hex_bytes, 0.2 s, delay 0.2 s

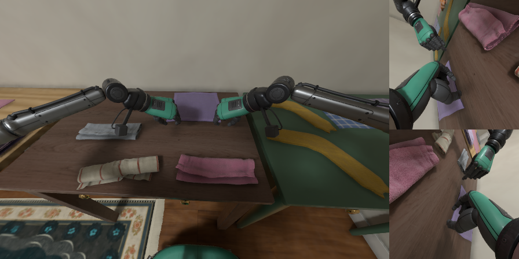R 108 347 364, 3 91 40, -100 0 9, 17, tips 16 25 125, 15 69 126, 7 43 74, -10 40 66, -21 39 60. L -97 348 373, 3 90 43, -100 3 1, 17, tips 15 -24 124, 15 -69 125, 7 -44 74, -10 -40 66, -21 -39 60. Base. Head 3 32. Camera 1193, -1 72 69, 100 1 0

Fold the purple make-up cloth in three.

72C84C94A80176F800D3180080080080080080080080080080080080080080080072D8369428237807F7D0F800800800800800800800800800800800800800800800800800800800800
